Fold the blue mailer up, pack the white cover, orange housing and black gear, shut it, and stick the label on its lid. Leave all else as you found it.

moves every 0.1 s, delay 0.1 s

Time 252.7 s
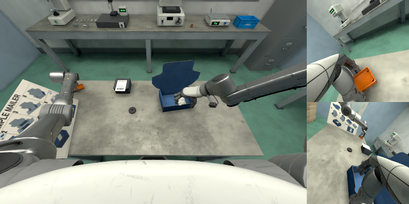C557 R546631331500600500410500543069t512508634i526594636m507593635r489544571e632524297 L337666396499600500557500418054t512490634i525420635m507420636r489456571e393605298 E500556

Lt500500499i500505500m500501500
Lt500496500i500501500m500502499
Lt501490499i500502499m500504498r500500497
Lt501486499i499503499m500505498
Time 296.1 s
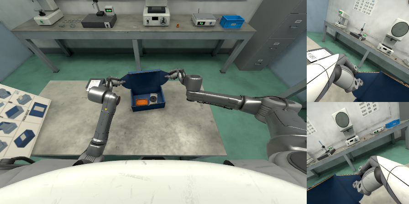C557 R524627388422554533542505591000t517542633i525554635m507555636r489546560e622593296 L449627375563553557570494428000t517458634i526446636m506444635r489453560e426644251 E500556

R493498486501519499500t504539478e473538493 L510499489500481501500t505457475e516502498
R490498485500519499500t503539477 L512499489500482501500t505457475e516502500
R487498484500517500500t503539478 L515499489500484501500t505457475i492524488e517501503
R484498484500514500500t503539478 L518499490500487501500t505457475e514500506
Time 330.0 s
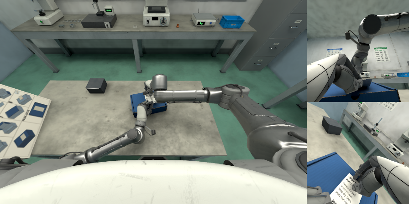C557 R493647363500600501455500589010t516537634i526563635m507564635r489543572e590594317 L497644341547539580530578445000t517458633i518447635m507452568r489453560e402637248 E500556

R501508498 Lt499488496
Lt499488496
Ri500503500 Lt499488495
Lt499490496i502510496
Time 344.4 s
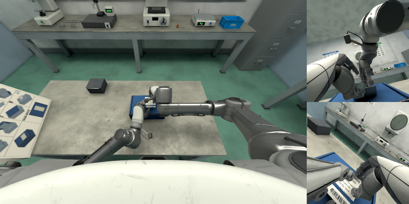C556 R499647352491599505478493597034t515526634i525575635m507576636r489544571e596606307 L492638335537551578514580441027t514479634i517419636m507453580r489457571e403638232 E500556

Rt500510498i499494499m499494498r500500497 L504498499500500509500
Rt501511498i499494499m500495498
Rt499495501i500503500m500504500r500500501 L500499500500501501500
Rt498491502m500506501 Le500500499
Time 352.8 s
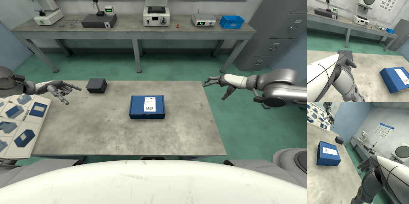C556 R585611339482597517430475567104t509490633i526612635m507613635r489544571e653526249 L385615337572567482503471405074t509510633i516388634m507453580r489457571e346537243 E500556

L463485497485490506500
L463484494487488506500
L463483493488487507500
L463482491488487507500
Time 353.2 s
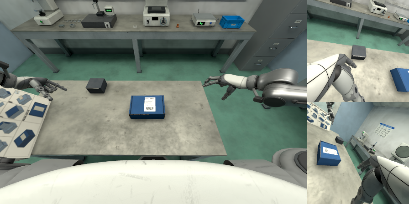C557 R585611339482597517430476567104t509490633i526612635m507613635r489544571e653526249 L368609336570569479521452415074t509510633i516388634m507453580r489457571e348529243 E500556

L464482492489487506500
L465483491489487506500
L465483490489487506500
L465484488490485506500
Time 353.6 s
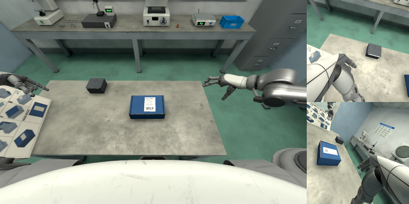C556 R585611339482597517430476567104t509490633i526612635m507613635r489544571e653526249 L352602332568571481542441431074t509510633i516388634m507453580r489457571e349523242 E500556

L467485485492484506500
L468485483493485506500
L469486482492485506500
L469486483492484506500
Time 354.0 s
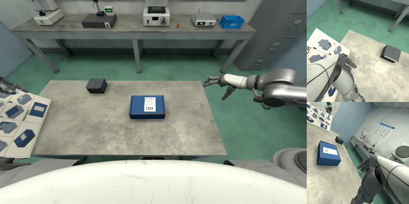C556 R585611339482597517430476567104t509490633i526612635m507613635r489544571e653526249 L337596327565575487561438451074t509510633i516388634m507453580r489457571e351516241 E500556

L469486483493484506500
L470487481494484505500
L471487478494483505500
L473488475495483505500
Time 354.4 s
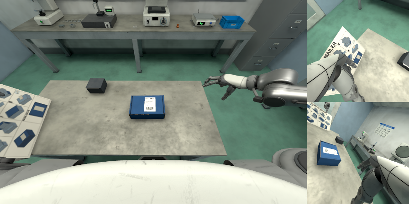C557 R585611339482597517430476567104t509490633i526612635m507613635r489544571e653526249 L323590320562579495575439475074t509510633i516388634m507453580r489457571e353511240 E500556

L474488474496483505500e506486495
L474488474496482505500
L473488474496482505500
L473489474495483505500
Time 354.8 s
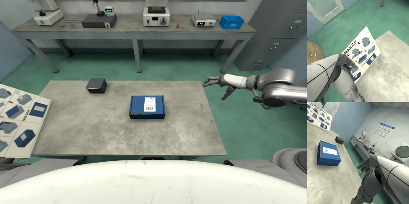C556 R585611339482597517430476567104t509490633i526612635m507613635r489544571e653526249 L310586310556583505583444500074t509510633i516388634m507453580r489457571e356505239 E500556

L476490476495484505500
L486493485497490503500
L496497494
L501499498500500501500
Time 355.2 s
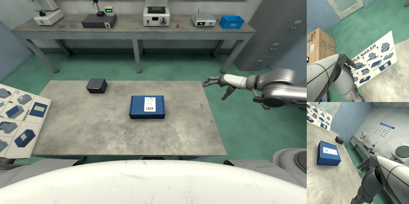C556 R585611339482597517430476567104t509490633i526612635m507613635r489544571e653526249 L300582302549586512583449521074t509510633i516388634m507453580r489457571e358502238 E500556

hold
hold
hold
hold
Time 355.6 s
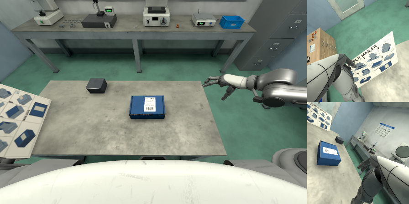C556 R585611339482597517430476567104t509490633i526612635m507613635r489544571e653527249 L300582301549587512584450522074t509510633i516388634m507453580r489457571e358502238 E500556

hold
R502500498
hold
R501499499501500500500 L500498498
hold
L501499499
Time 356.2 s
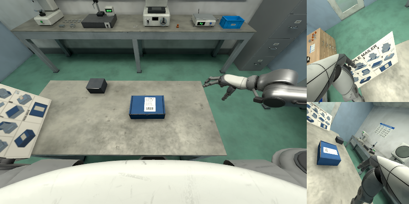C556 R585611339483597517430475567104t509490633i526612635m507613635r489544571e653526249 L300582301549587512584450522074t509510633i516388634m507453580r489457571e358501238 E500556

hold
hold
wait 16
Li501500500m499500503r500500501
Li503500500m499498518r500502510
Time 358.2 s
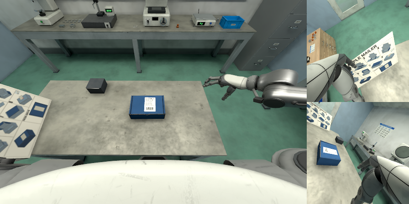C556 R585611339483597518430475567104t509490633i526612635m507613635r489544571e653526249 L300582301549587512584450522074t509510633i516388634m507453580r489457571e358502238 E500556

Li506500500m498478542r499495535
Li507499501m499454548r498460556
Lm501439535r498433548
Lm502462514r497440524
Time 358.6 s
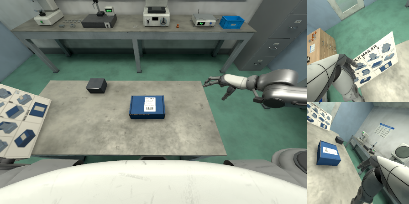C556 R585611339483597518430475567104t509490633i526612635m507613635r489544571e653526249 L300582301549587512584450522083t509510633i522388634m505434622r488451608e358502238 E500556

Lm501478501r502470503
Lm500491499r502487498
hold
B500502500
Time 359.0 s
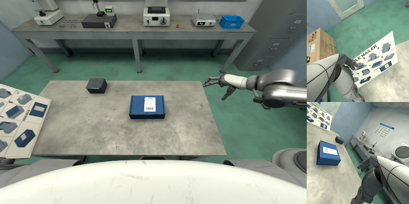C556 R585611339483597518430475567104t509490633i526612635m507613635r489544571e653526249 L300582301549587512584450522104t509510633i525387635m506389635r488390632e358502238 E500556

B500511500
B500524500
B499538500
B499548500
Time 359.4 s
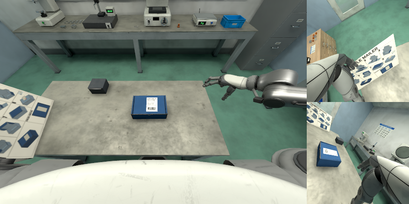C556 R584612339482597518430475567104t509490633i526612635m507613635r489544571e650526249 L299581301548587512584451522104t509510633i525387635m506388635r489387631e356501238 E500556

B499554500
B499555500
B499553500
B499545500
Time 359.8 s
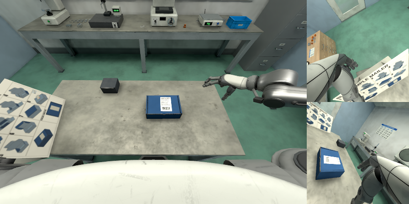C556 R586611339483597518430475567104t509490633i526612635m507613635r489544571e657526249 L300583301549586512584450522104t509510633i525387635m506388635r489387631e362502238 E500556

B499534500
B500520500
hold
hold
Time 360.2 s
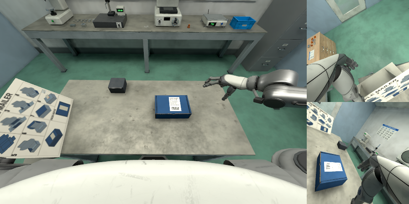C556 R586611339483597518430476567104t509490633i526612635m507613635r489544571e655526249 L301583301549586512584449521104t509510633i525387635m506388635r489387631e361501238 E500556

hold
hold
hold
hold
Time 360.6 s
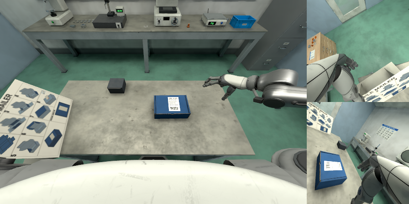C556 R585612339482597518430475567104t509490633i526612635m507613635r489544571e652526249 L300582301548587512584450522104t509510633i525387635m506388635r489387631e358501238 E500556

hold
hold
hold
L510507501t501495501i500506501m500504500r500503500
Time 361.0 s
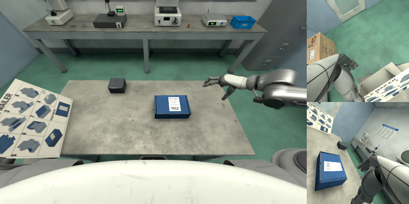C556 R585611339483597518430475567104t509490633i526612635m507613635r489544571e653526249 L300582301549586512584450522104t509510633i525387635m506388635r489387631e358502238 E500556

L516517503t501491501i500509501m500507500r500507500
L518521503500501500500t502489501i500511501m500510501r500510500
L518520503t502489500i500510500m500511500r500510500
L517520503t502490500i500510500m500511500r500510500
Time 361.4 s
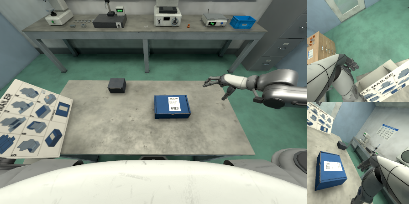C556 R585611339483597518430475567104t509490633i526612635m507613635r489544571e653526249 L306589303549587512584450521087t510500634i524398636m506396635r489395631e359501238 E500556

L515519502t502490500i500510500m500511500r500510500
L513519501t502490500i500510500m500511500r500511500
L512519501t502490500i500510500m500511500r500511500
L511519502t500491500i500504500m500503500r500507500
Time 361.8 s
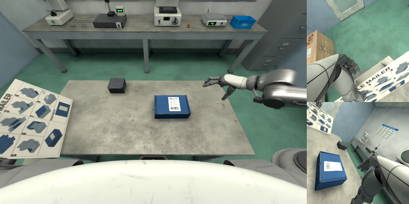C556 R585611339483597518430475567104t509490633i526612635m507613635r489544571e653526249 L312598304549586512584450521061t512488634i524411636m506410635r489408631e358501239 E500556

L511518502t500502500i501500500m500501500r500501500
L512519502t500501500i500501500m500502500r500501500
L512518501t500495499i500504499m500502499r500503500
L507510500t502476496i499514498m500507499r500503500
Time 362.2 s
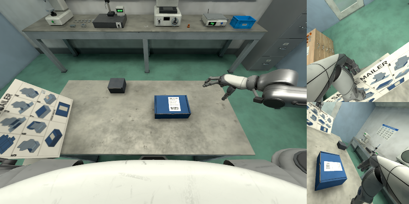C556 R585611339483597518430475567104t509490633i526612635m507613635r489544571e653526249 L316606305549586512584450521056t513485634i525414636m506413635r489412631e357504240 E500556

Lt500499500i500501500m500501500
L501499499
hold
hold
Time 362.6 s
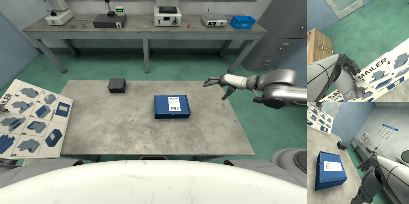C556 R585611339483597518430475567104t509490633i526612635m507613635r489544571e653526249 L318609306549586512584450521047t514480634i525417635m506416635r489415631e356505240 E500556

hold
L500499499
L499499499
hold
hold
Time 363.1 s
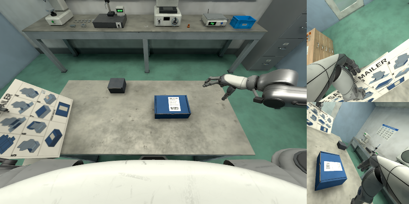C556 R585611339483597518430475567104t509490633i526612635m507613635r489544571e653526249 L318609306549587512584450521050t513482634i525416636m506416635r489415631e356505240 E500556

hold
Lt500497500i500504500m500503500r500503500
Lt501496500i500505500m500505500r500505500
Lt501496500i500505500r500505500
Lt501496500i500505500m500505500r500505500
Lt501496500i500505500m500504500r500505500
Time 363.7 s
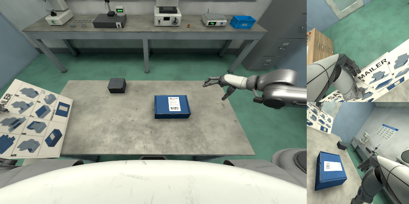C556 R585611339483597518430475567104t509490633i526612635m507613635r489544571e653526249 L318609306549586512584450521042t514479634i525421635m506420635r489419631e356505240 E500556

Li500505500m500504500r500505500
Lt501496500i500505500m500504500r500505500
Lt501496500i500505500m500504500r500505500
Li500505500m500504500r500505500
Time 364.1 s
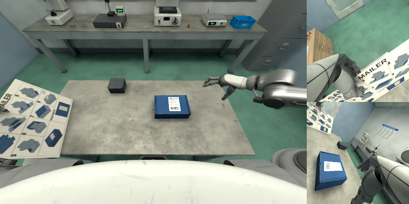C556 R585611339483597518430475567104t509490633i526612635m507613635r489544571e653526249 L318609306549586512584450521033t514475634i525427636m506425635r489425631e356505240 E500556

Lt501496500i500505500m500504500r500505500
Lt501496500i500506500m500504500r500505500
Li500506500m500504500r500505500
Lt501496500i500506500m500504500r500505500
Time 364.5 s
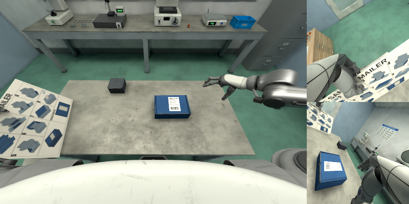C556 R585611339483597518430475567104t509490633i526612635m507613635r489544571e653526249 L318609306549586512584450521022t515470634i525433636m506430635r489432631e356505240 E500556

Lt501496500i500506500m500505500r500505500
Lt501496500i500506499m500505500r500505500
Lt501496500i500506499m500505500r500505500
Lt501496500i500504500m500505500r500505500
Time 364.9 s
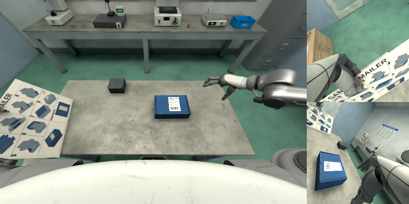C556 R585611339483597518430475567104t509490633i526612635m507613635r489544571e653526249 L318609306549586512584450521011t516466634i525441636m506436635r489438631e356505240 E500556

Lt501496500i500499500m500505500r500505500
Lt501496500i500499500m500505500
Lt501496501m500505500
Lt501496500r500501500
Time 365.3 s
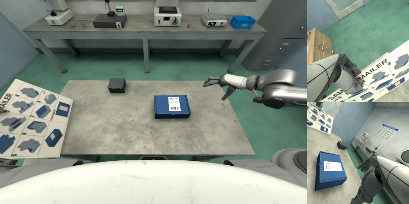C556 R585611339483597518430475567104t509490633i526612635m507613635r489544571e653526249 L318609306549586512584450521003t517461634i525442635m506442635r489443632e356505240 E500556

Lt501492497i499505498m500502498r500502499
Lt503476489i497514494m500506496r500505498
Lt505462479i495522489m499511493r500507497
Lt505460476i495522488m499512493r500507497
Lt505460477i495523488m499513493r500507497
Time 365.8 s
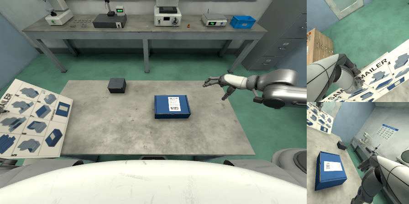C556 R585611339483597518430475567104t509490633i526612635m507613635r489544571e653526249 L318609306549586512584450521000t517458633i525445635m506444635r489444632e356505240 E500556

Lt505460477
Lt505461477r500508496
Lt505460477
L501498498500500500500t505460477r501507497
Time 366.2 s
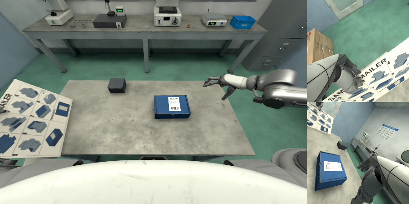C556 R585611339483597518430475567104t509490633i526612635m507613635r489544571e653526249 L318609306549587512584450521000t517458633i524445635m503445634r488445631e356505240 E500556

Lt505460477
Lt504460477
L500495499t504460477
L500489499t504460477
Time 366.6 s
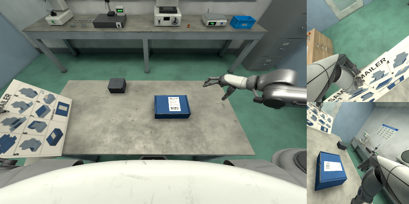C556 R585611339483597518430475567104t509490633i526612635m507613635r489544571e653526249 L318609306549587512584450520000t517458633i524445635m503445634r489445631e357505240 E500556

L501485499t504460477
L501484498t504460477
L501486498t504460477
Lt503460477i495524487
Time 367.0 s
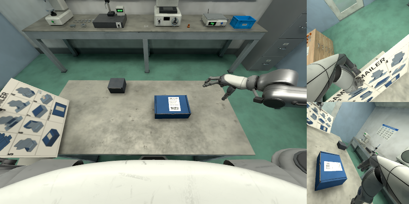C556 R585611339483597518430475567104t509490633i526612635m507613635r489544571e653526249 L318605306548587512584450520000t517458633i524445635m503446634r489446631e358502239 E500556

Lt503460477
Lt503460477r500504498
Lt503460477
L504495499500503500500t503460477
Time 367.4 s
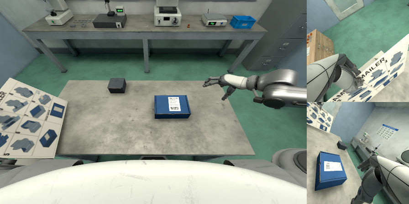C556 R585611339483597518430475567104t509490633i526612635m507613635r489544571e653526249 L318603306548587512584450521000t517458633i524444635m503446634r489447631e359501239 E500556

L510491500500508500500t503460477
L515490501500512500500t503460477
L517493502500515499500t502460477
L517496502500516499500t502460477
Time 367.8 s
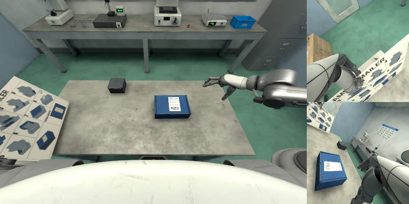C556 R585611339483597518430475567104t509490633i526612635m507613635r489544571e653526249 L321601306549587507586450512000t517458633i524444635m503446634r488447630e360499239 E500556

L517498502500516499500t502460477
L518499502501515500500t502460477
L518499501501515500500t502460477
L518498501500515499500t502460477m503512494
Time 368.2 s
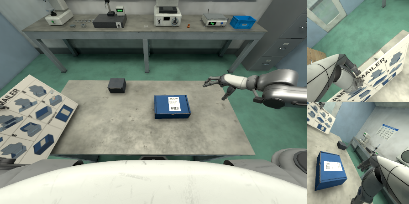C557 R585611339483597518430475567104t509490633i526612635m507613635r489544571e653526249 L328600307549587495586450491000t517458633i524444635m503446634r488447630e361497238 E500556

L518497502500515499500t501460476m503512493
L518498502500516499500t501460476
L518499501500516500500t501460477i495525486
L518499501500515500500t501460477m503512493r500502499
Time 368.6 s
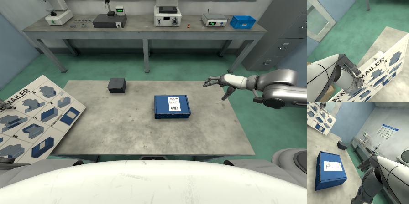C556 R585611339483597518430475567104t509490633i526612635m507613635r489544571e653526249 L336600308547587483582450471000t517458633i524444635m502447634r488448630e362496237 E500556

L518498502500515499500t501460477
L518498502500515499500t501460477m502510494
L518498501500515499500t501459477m498505498
L518498501500515500500t501459477i495524487m497505498r501504498
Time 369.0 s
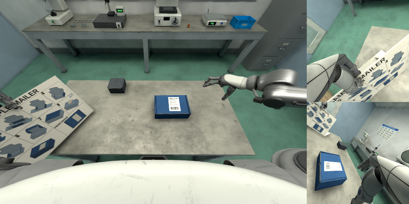C556 R585611339483597518430475567104t509490633i526612635m507613635r489544571e653526249 L343600308542587473573450453000t517458633i524445635m509446634r488447631e362496236 E500556

L518498501500516500500t500460477e501499502
L518498502500516499500t500460477m499508496
L518499501500515499500t500460477m499509495
L518499501500515499500t500460477
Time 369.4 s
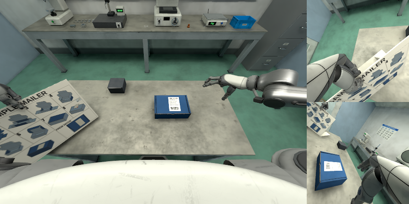C556 R585611339483597518430475567104t509490633i526612635m507613635r489544571e653526249 L351600309534587463560450437000t517458633i524445635m507445635r489447631e362495237 E500556

L519498501500515499500t500460477m499508496
L519498501500515500500t500460477m499508496
L518498501500515500500t500460477
L519499501500515499500t500460477
